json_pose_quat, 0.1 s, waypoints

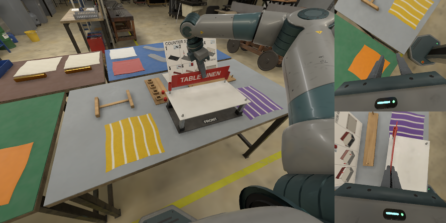R 667 -411 192, 0 -42 -91, -100 0 0, 3. L 407 435 256, 24 -24 -94, -71 -70 0, 45. Base. Camera 131 -25 554, 66 -22 -72, -31 -95 0
{"right": {"position": [0.667, -0.411, 0.192], "rotation": [0.154, 0.689, -0.691, 0.152], "gripper": 0.003}, "left": {"position": [0.407, 0.435, 0.256], "rotation": [0.067, 0.909, -0.379, 0.160], "gripper": 0.045}, "base": [0.000, 0.000, 0.000]}

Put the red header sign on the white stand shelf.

{"right": {"position": [0.666, -0.410, 0.172], "rotation": [0.154, 0.689, -0.692, 0.151], "gripper": 0.000}, "left": {"position": [0.407, 0.435, 0.257], "rotation": [0.069, 0.911, -0.375, 0.158]}}
